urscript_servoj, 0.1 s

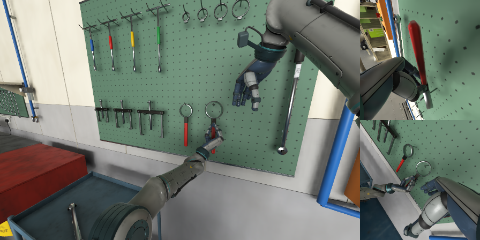R joints 156 8 31 22 12 -124 48, 528 -209 1427, 0 0 -100, 100 0 0, 93, tips 15 -10 122, 21 103 119, 4 105 123, -13 105 119, -28 102 98. L joints 115 -17 30 39 -58 66 -115, 736 -176 1294, 65 -3 76, 13 99 -7, 4, tips 16 -38 122, 21 -66 123, 4 -48 122, -12 -49 120, -27 -51 106. Torso joints 750. Camera 144 -1 1460, 98 -1 -21, -1 -100 0
servoj([2.7204, 0.1323, 0.5438, 0.3848, 0.2181, -2.1720, 0.8299]) # right
rq_move(0) # right
set_thumb([0.015, -0.010, 0.122]) # right
set_index([0.021, 0.103, 0.119]) # right
set_middle([0.004, 0.105, 0.123]) # right
set_ring([-0.013, 0.105, 0.119]) # right
set_little([-0.028, 0.102, 0.098]) # right
servoj([2.0107, -0.3005, 0.5283, 0.6782, -1.0191, 1.1599, -2.0005]) # left
rq_move(244) # left
set_thumb([0.016, -0.038, 0.122]) # left
set_index([0.021, -0.066, 0.123]) # left
set_middle([0.004, -0.048, 0.122]) # left
set_ring([-0.012, -0.049, 0.120]) # left
set_little([-0.027, -0.051, 0.106]) # left
set_torso([0.750])

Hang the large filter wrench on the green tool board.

servoj([2.7239, 0.1341, 0.5432, 0.3914, 0.2166, -2.1683, 0.8294]) # right
servoj([2.0016, -0.3000, 0.5209, 0.6919, -1.0215, 1.1837, -2.0176]) # left
rq_move(255) # left
set_thumb([0.022, -0.075, 0.099]) # left
set_index([0.019, -0.031, 0.109]) # left
set_middle([0.004, -0.049, 0.122]) # left
set_little([-0.027, -0.051, 0.107]) # left
